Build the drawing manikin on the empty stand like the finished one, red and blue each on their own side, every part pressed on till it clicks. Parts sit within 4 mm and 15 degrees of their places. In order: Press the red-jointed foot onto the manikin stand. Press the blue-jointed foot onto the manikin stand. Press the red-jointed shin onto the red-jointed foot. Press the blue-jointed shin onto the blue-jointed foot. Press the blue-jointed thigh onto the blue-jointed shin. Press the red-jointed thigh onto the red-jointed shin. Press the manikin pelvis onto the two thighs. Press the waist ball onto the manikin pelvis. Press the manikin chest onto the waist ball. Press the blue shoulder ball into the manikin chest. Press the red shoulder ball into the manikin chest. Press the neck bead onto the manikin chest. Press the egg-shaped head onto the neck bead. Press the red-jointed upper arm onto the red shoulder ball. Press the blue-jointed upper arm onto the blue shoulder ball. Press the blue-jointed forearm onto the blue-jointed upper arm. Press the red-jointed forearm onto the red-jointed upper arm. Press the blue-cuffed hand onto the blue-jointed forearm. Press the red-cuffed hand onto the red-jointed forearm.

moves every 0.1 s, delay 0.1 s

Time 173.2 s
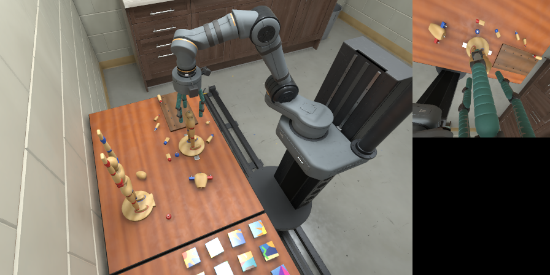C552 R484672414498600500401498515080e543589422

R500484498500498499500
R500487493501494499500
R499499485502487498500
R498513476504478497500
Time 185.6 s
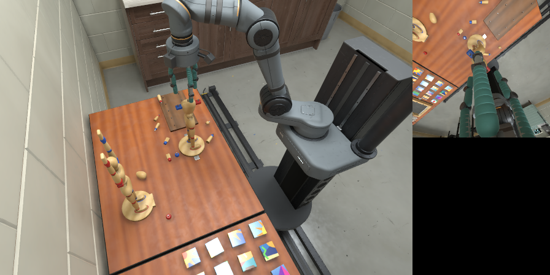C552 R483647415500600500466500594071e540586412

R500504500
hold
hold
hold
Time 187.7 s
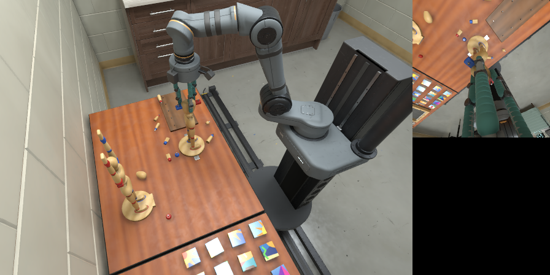C552 R483661415500600499465501594045e542585412

R500500500500500500490
R500500500500501500490
R500500501500504500500
R500500501500508500500
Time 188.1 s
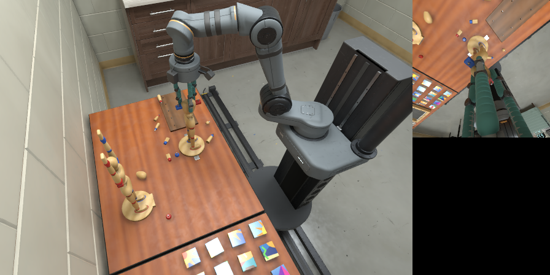C552 R483661415500600499467501594045e542585412

R501500500500515500500
R501500500501521500500
R501500500501525500500
R501500500500527500500
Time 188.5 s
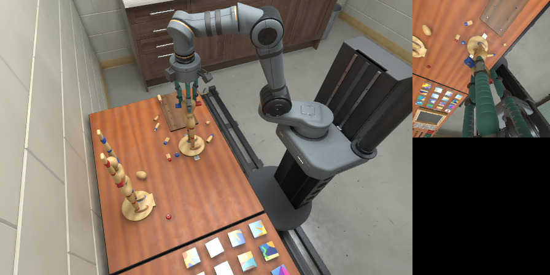C552 R484661415500600500495500600045e543585411

R501500500500528500500
R501500500500528500500
R501500500500528500500
R501500500500528499500
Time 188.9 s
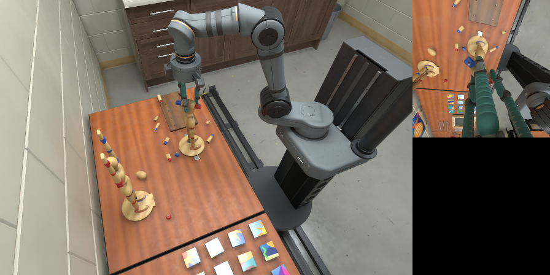C552 R484661415499600499537501593045e543585409

R501500500500528499500
R501500499500528500500
R502500499500528500500
R501500499500527500500
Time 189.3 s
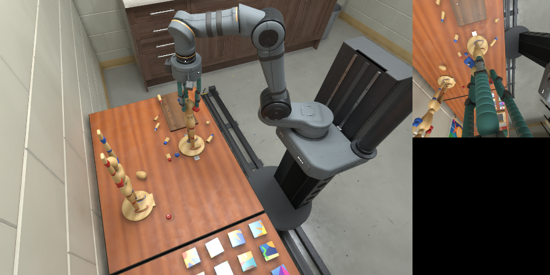C552 R485661414499600499572501570045e543584407

R501500499500526499500
R501500499500524499500
R500500499500518500500
R501500500500511500500
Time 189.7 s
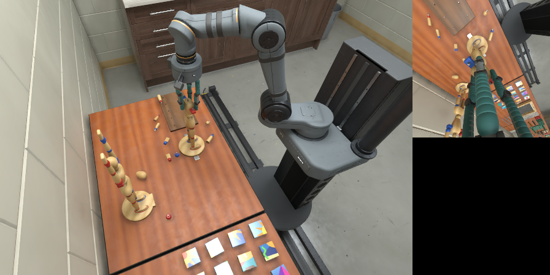C552 R485661414500600500591500541045e543584405

R501500500500505500500
R500500500500502500500
hold
hold
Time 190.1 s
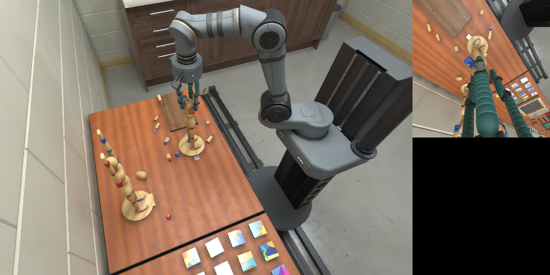C552 R485661414499600500593501537045e544584405

hold
R500502500
R500504500
R500505500500500499500
R500507500e498502504
R500509500
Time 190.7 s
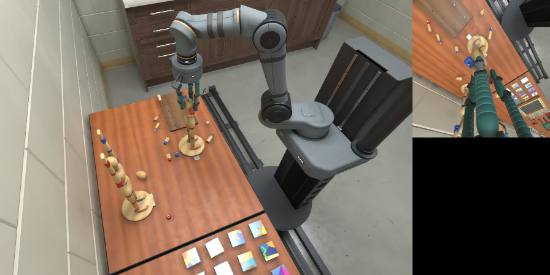C552 R485661414499600500593501537045e543584405

R501510500
R500512500
R500514500
hold
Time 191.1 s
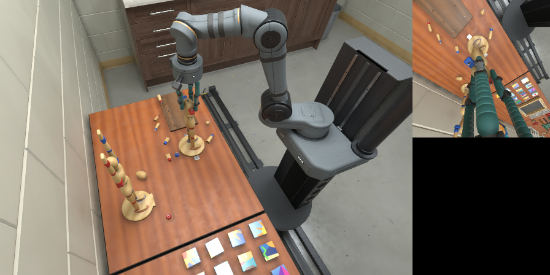C552 R485662414498600500593502537045e544584406

hold
hold
R500512500
R500513500
hold
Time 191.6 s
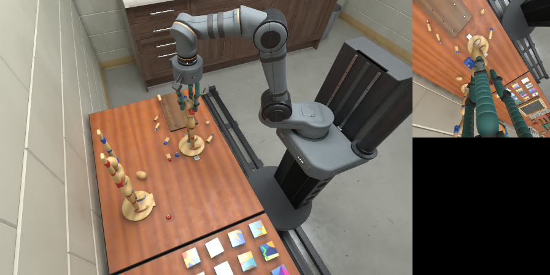C552 R485662414498600500593502537045e544585406

hold
R501512500
hold
hold
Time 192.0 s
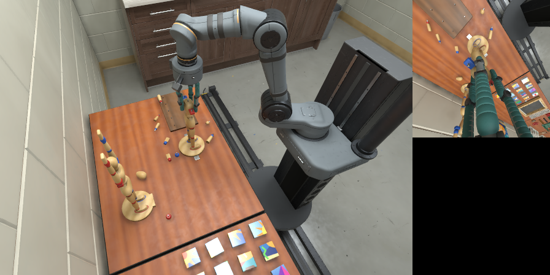C552 R485663414498600500593502537044e544584406

R500508500
R500505500
R501504500
hold
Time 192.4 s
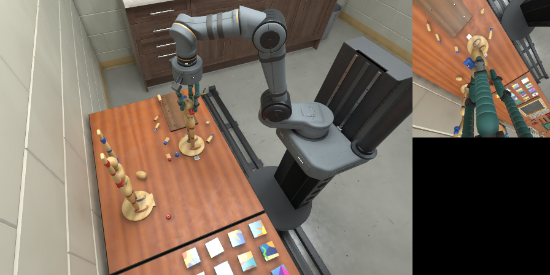C552 R485663414499600500593501537044e544585406

hold
R501502500
R501500500
R501499500
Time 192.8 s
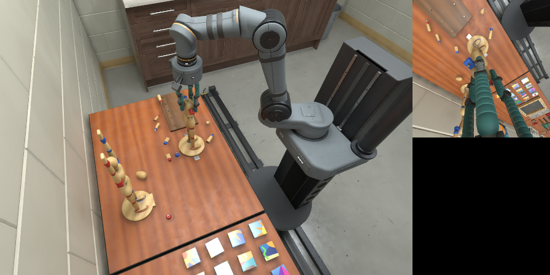C552 R485663414499600500593501537044e544585406

R501498500
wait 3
R501498500500500500515
hold
hold
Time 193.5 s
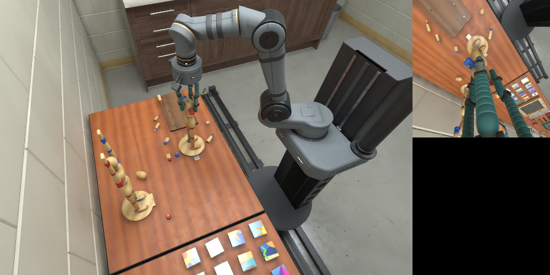C552 R485663414499600500593501536046e544584406

hold
hold
hold
R500499500
